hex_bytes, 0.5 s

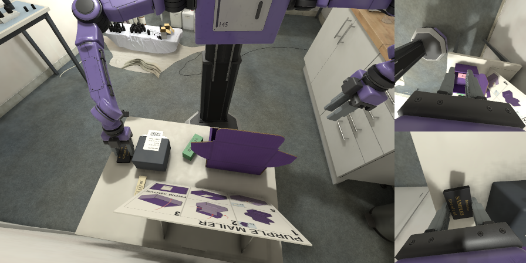R -289 676 334, 1 98 -21, 100 0 3, 51. L 421 427 351, -21 98 3, -15 0 -99, 28. Base. Camera 693, 1 84 54, 100 -2 0

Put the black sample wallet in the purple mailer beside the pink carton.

7268DD3A08077FD81C7D5800800800800800800B4B800800800
